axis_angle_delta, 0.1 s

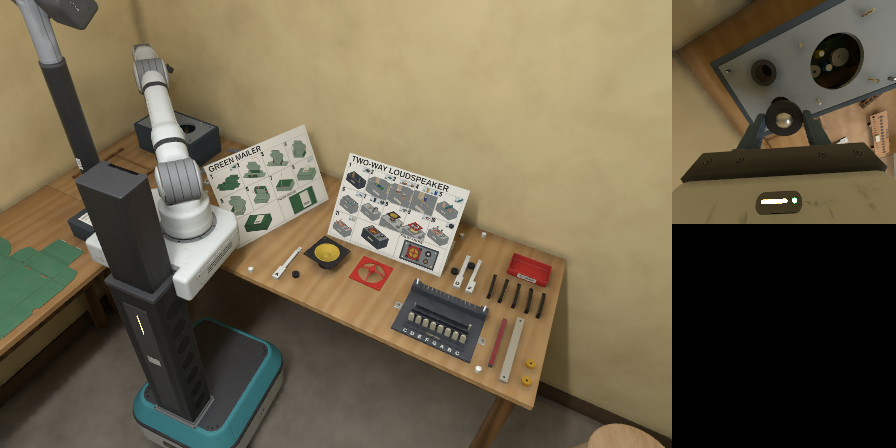R 573 534 990, -1 -1 -100, -40 -92 1, 53. Base. Camera -755 -782 2012, 68 26 -68, 40 -92 5

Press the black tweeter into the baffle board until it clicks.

position: -0.2 0.8 -0.5; rotation: -0.06 -0.04 -1.00 1.5; gripper: 4.3
base: 0.0 0.0 0.0
